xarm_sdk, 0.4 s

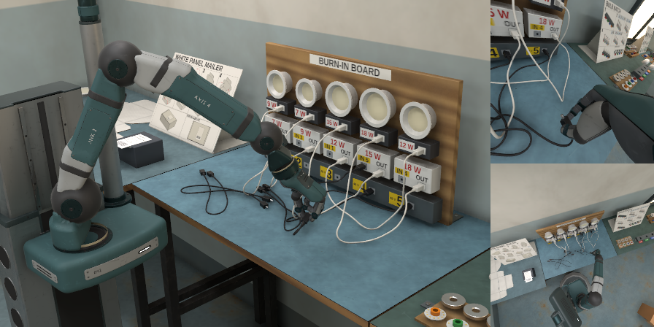R 409 409 84, -28 16 -95, 91 35 -21, 3, tips 15 34 124, 17 59 126, 6 45 63. Base. Camera 1330 -669 802, -67 64 -38, 71 71 -5
arm.set_servo_cartesian([409.3, 409.0, 83.5, -167.7, -14.2, 108.2])
arm.set_gripper_position(31)
arm.move_thumb(15.3, 33.8, 123.8)
arm.move_index(17.2, 59.3, 125.7)
arm.move_middle(6.4, 45.1, 62.6)
base.move(0.0, 0.0, 0.0)

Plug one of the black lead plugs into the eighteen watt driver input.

arm.set_servo_cartesian([410.1, 419.1, 38.6, -179.8, -7.3, 128.5])
arm.set_gripper_position(0)
arm.move_thumb(19.3, 50.8, 117.8)
arm.move_index(19.0, 42.2, 119.4)
arm.move_middle(6.3, 45.4, 63.4)
base.move(0.1, 0.0, 0.0)
